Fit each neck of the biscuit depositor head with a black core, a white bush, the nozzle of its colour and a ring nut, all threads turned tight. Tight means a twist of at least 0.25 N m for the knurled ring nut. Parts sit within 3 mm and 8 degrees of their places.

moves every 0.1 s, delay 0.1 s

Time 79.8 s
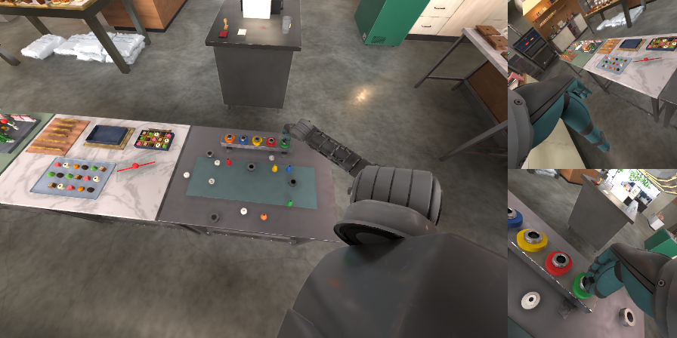C562 R541683396500600501490499599010t515534624i524560626m507559625r490543556e606627303 L378596220499600500587500451096t515512623i521394624m504394625r488393622e425599137 E440562

hold
Rt500505499i499497499m500498499
Rt500499500i500501500m500501500
Rt500498500i500503500m500503500
Rt500496500i500505500m500504500
Rt500489500i500512500m500512500r500499503
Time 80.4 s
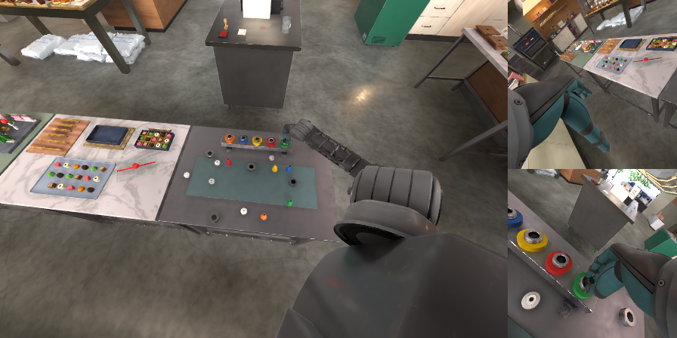C562 R541683396500600501490499599013t514532624i524561626m507561625r490543556e606627303 L378596220499600500587500451096t515512623i521394624m504394625r487393622e425599137 E440562

Rt501486500i500515500m500514500r500499505
Rt501489500i500510500m500510500r500499505
Rr500499505
Rt500499500r500499505
Ri500499500r500499504
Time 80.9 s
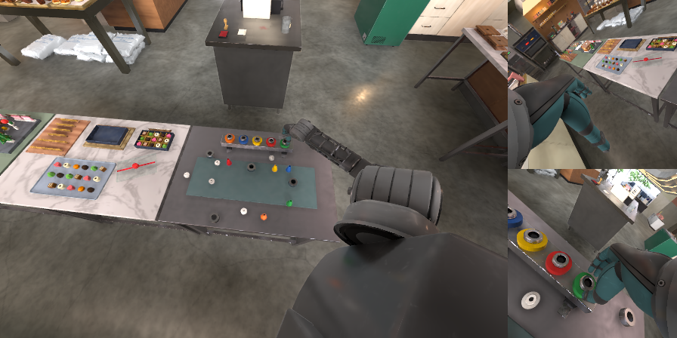C562 R541683396500600501490499599041t515519624i524575626m507575625r490542561e606627303 L378596220499600500587500451096t515512623i521394624m504394625r487393622e425599137 E440562

Rr500499503
R500499500
R499496500
R498491499
R490487495
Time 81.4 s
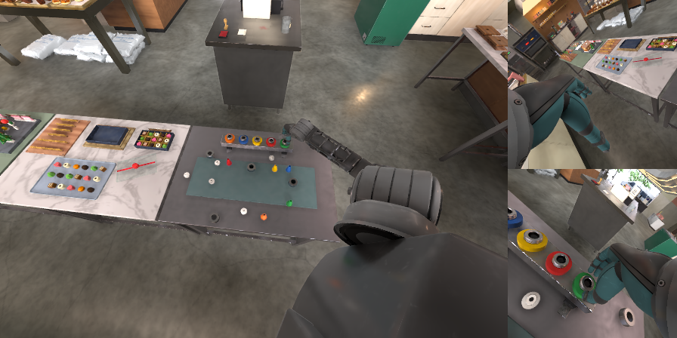C562 R541682396500600501490499599041t515519624i524575626m507575625r490540566e606627303 L378596220499600500587500451096t515512623i521394624m504394625r487393622e425599137 E440562

R479487489
R466492483
R456497477e483511506
R451500474e479512507
R450502474
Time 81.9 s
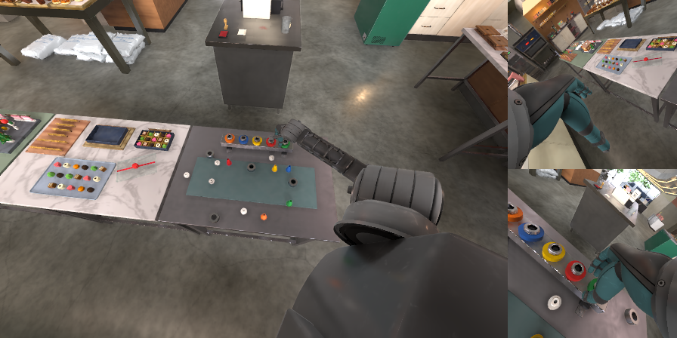C562 R527678388500600501490499600041t515519624i524575626m507575625r490540566e602630305 L378596220499600500587500451096t515512623i521394624m504394625r487393622e425599137 E440562

R451504474
R451505474
R451506474
R451508474
R451509474e464513500
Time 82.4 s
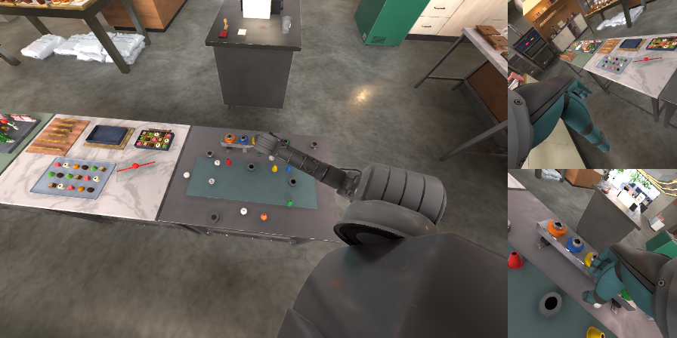C562 R501679374500600501490499600041t515519624i524575626m507575625r490540566e586638306 L378596220499600500587500451096t515512623i521394624m504394625r487393622e425599137 E440562

R451510474e463511499
R452511474
R452512474
R452513474500499500500
R453513474
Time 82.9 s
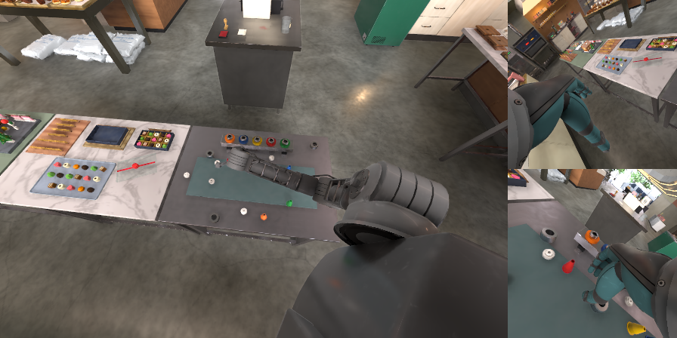C562 R475685360500600501491499600041t515519624i524575626m507575625r490540566e565645304 L378596220499600500587500451096t515512623i521394624m504394625r487393622e425599137 E440562

R453514474
R453515474
R457515477e464496498
R465514481e472492509
R477514488e482492513
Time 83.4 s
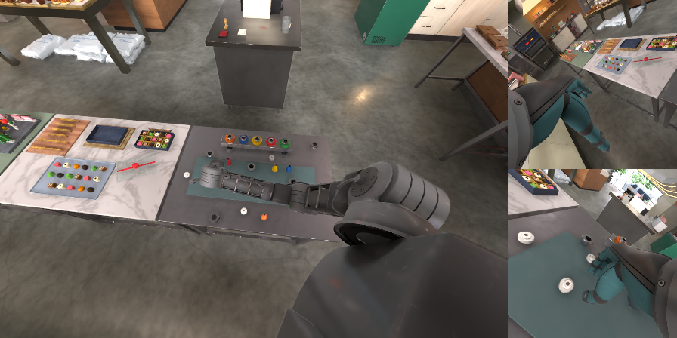C562 R450693346500600501490499599041t515519624i524575626m507575625r490540566e543645299 L378596220499600500587500451096t515512623i521394624m504394625r487393622e426599137 E440562

R488515493e490495509
R496514497e496498503
R499510499
R500506499
hold
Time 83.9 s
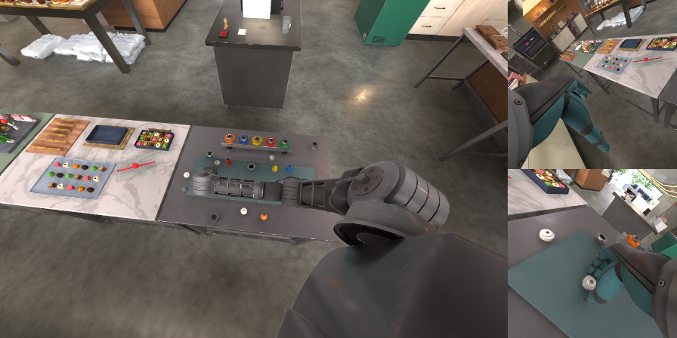C562 R443700343500600501490499600041t515519624i524575626m507575625r490540566e537643302 L378596220499600500587500451096t515512623i521394624m504394625r487393622e425599137 E440562

hold
Rt500501500i500498500m500498500
Rt500505500i500494500m500495500
hold
Rt500505500i500494500m500494500
Rt500505500i500494500m500494500
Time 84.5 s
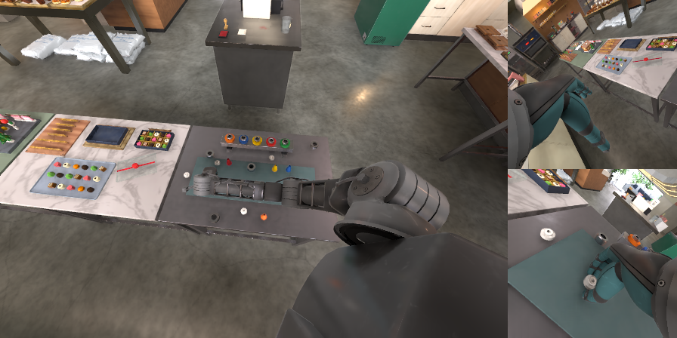C562 R443700342500600501490499600033t515522625i524569626m507570625r490540566e537643302 L378596220499600500587500451096t515512623i521394624m504394625r487393622e425599137 E440562

Rt500505500i500494500m500495500
Rt500506500i500494500m500494500
Rt500507500i500494500m500494500
Rt500502499i500499499m500494499
Rt500507498i500497499m500498499
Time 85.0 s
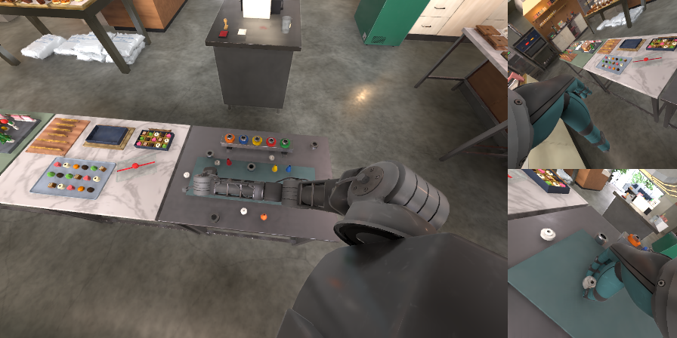C562 R443700342500600501490499600024t515524626i524562626m507563626r490540566e537643302 L378596220499600500587500451096t515512623i521394624m504394625r487393622e425599137 E440562

Rt501512497i499496498m499497498r500500498
Rt501517496i499494498m499496497r500500497
Rt501515497
R500497501m500495498r500500497
R500491502r500500497
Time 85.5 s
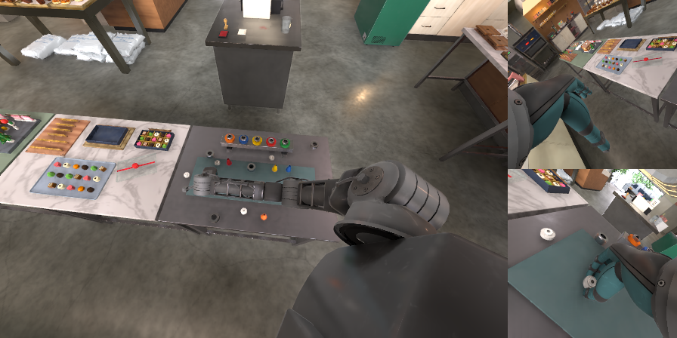C562 R443700342500600501490499600022t515525625i524562625m506563625r490540563e537643302 L378596220499600500587500451096t515512623i521394624m504394625r487393622e425599137 E440562

R502485509i499493498
R506480520r500500497
R511478532
R514479541
R516481546r500501498
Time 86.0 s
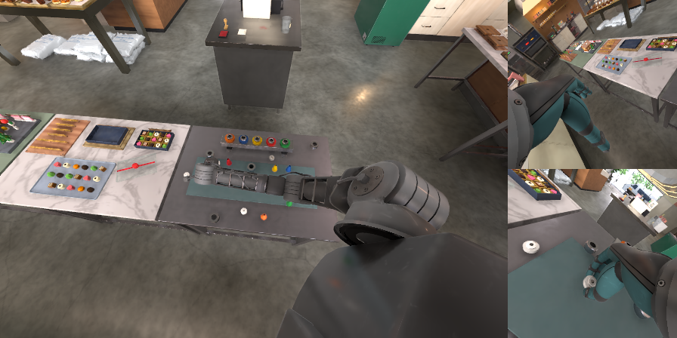C562 R447691352500600501490499600022t515526625i524562625m506563625r490540559e539642307 L378596220499600500587500451096t515512623i521394624m504394625r488393622e425599137 E440562

R516482548
R516483548500501500500e508488523
R516484548r500501499
R516486548
R516488548
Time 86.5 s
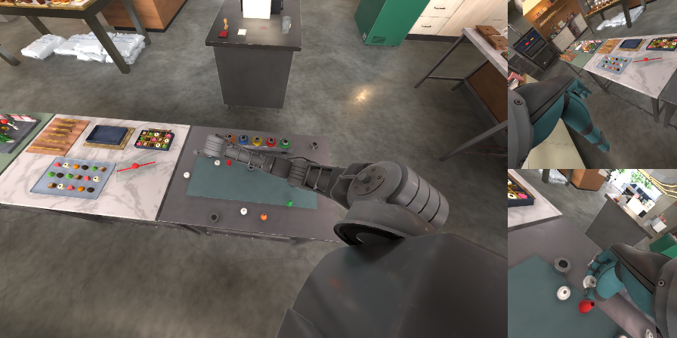C562 R455682378500600501491499600022t515526625i524562625m506563625r490542557e543636318 L378596220499600500587500451096t515512623i521394624m504394625r487393622e425599137 E440562

R516490547r500501499
R515493544
R512498536
R509503526
R506504516
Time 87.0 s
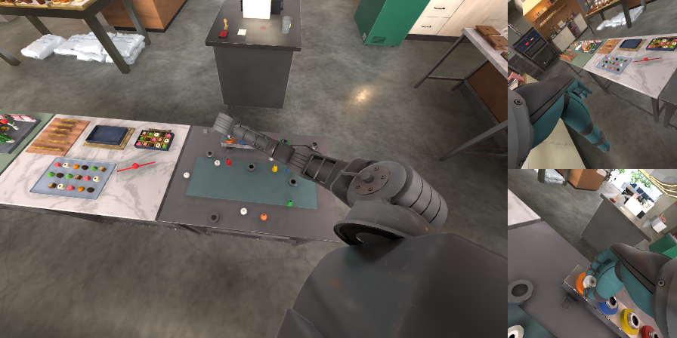C562 R463678401500600501491499600022t515526625i524562625m506563625r490543556e544630326 L378596220499600500587500451096t515512623i521394624m504394625r487393622e425599137 E440562

R503504509
R501503504
hold
hold
hold
R500503501
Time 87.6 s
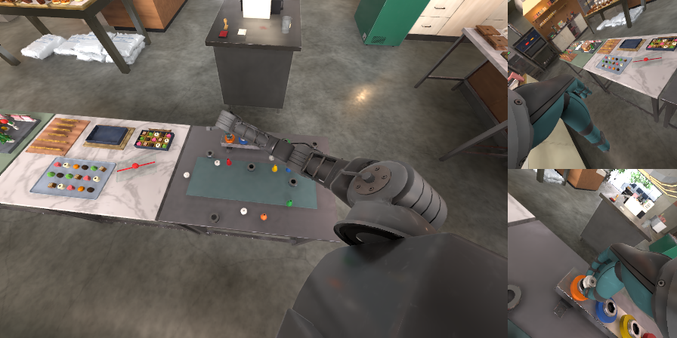C562 R464680405500600501491499600022t515526625i524562625m506563625r490543556e543629328 L378596220499600500587500451096t515512623i521394624m504394625r487393622e425599137 E440562

R500505501
R500507501
R500507500
R500506500
R500504500
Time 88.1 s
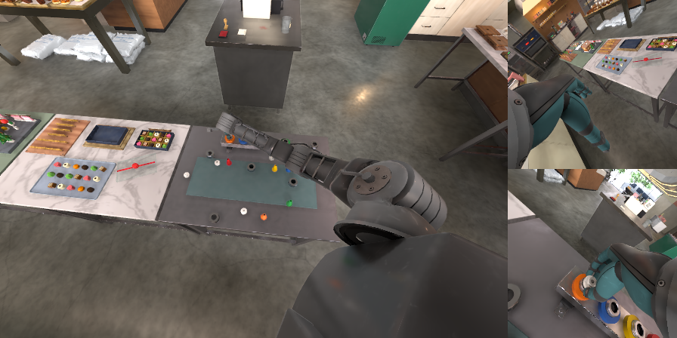C562 R464683405500600501491499600022t515526625i524562625m506563625r490543556e542629327 L378596220499600500587500451096t515512623i521394624m504394625r487393622e425599137 E440562

R500503500
hold
hold
Rt501510498i499495499m500495498
Rt500503499i500498499m500498499
Rt500499500i500501500m500501500
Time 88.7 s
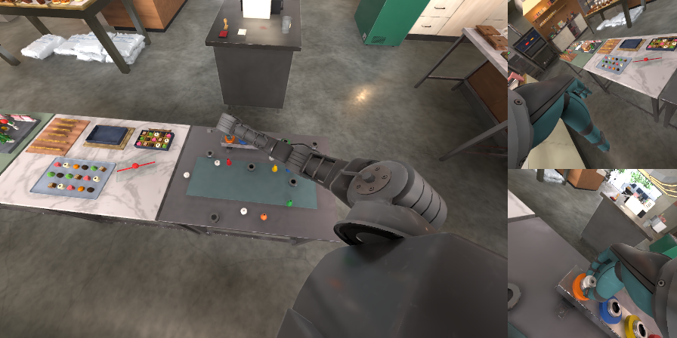C562 R464684405500600501491499600022t515526625i524563625m506564625r490543556e542629327 L378596220499600500587500451096t515512623i521394624m504394625r487393622e425599137 E440562

Rt500497500i500503500m500503500
Rt500495500i500505500m500505500
Rt500491500i500513500m500511500r500498504
Rt500495500i499510500m500509500r500499505
Rt500498500i499506500r500499506
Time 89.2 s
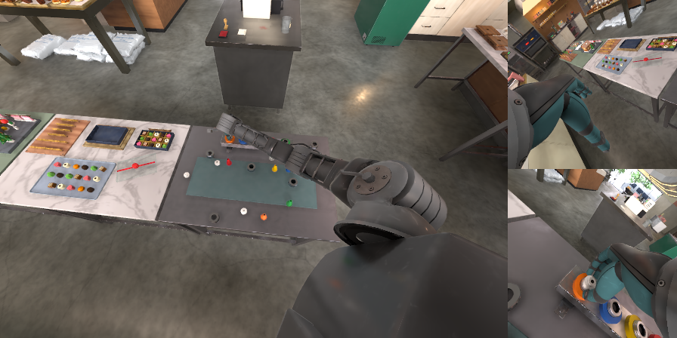C562 R464684405500600501491499600034t515520625i525569625m506569625r490543556e542629327 L378596220499600500587500451096t515512623i521394624m504394625r487393622e425599137 E440562

Rt500501500m500501500r500499506
Rr500499505
Rt500501500
R500499500
R500498500
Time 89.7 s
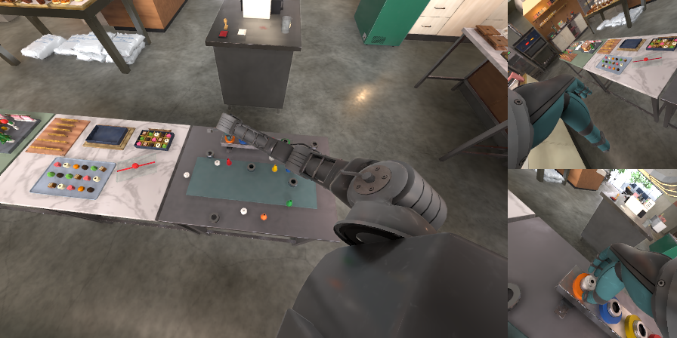C562 R464684405500600501491499600042t515518625i524575625m506575625r490541565e542629327 L378596220499600500587500451096t515512623i521394624m504394625r487393622e425599137 E440562

R500494499
R498489498
R492483493500499500500
R484482486500497500500
R473490476500494500500e492500497
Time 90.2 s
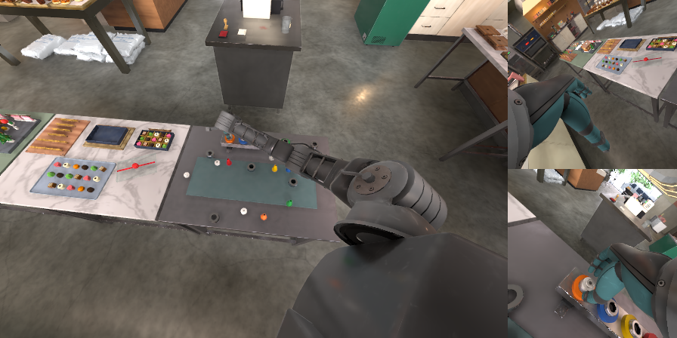C562 R463679404500600501491499600041t515519625i524575625m506575625r490541565e542629327 L378596220499600500587500451096t515512623i521394624m504394625r487393622e425599137 E440562

R466500468500492500500e487502494
R462507464500492500500
R462510464500492500500
R463511465500492500500
R463512465500492500500
